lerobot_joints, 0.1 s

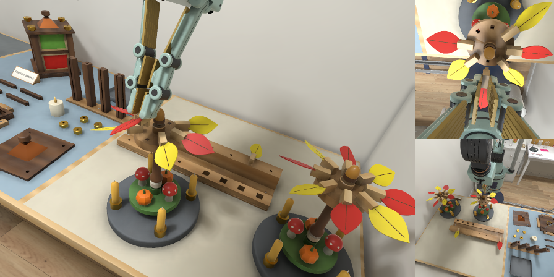R joints 2 23 99 1 79 3, 623 -8 294, -38 3 -93, -9 -100 0, 11. Torso joints 18. Camera 303 -232 512, 77 26 -58, 42 -90 15
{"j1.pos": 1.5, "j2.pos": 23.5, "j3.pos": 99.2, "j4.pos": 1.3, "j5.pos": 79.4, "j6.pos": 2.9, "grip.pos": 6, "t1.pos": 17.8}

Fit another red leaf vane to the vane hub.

{"j1.pos": 1.6, "j2.pos": 23.6, "j3.pos": 99.4, "j4.pos": 1.4, "j5.pos": 79.1, "j6.pos": 2.8, "grip.pos": 0, "t1.pos": 17.9}
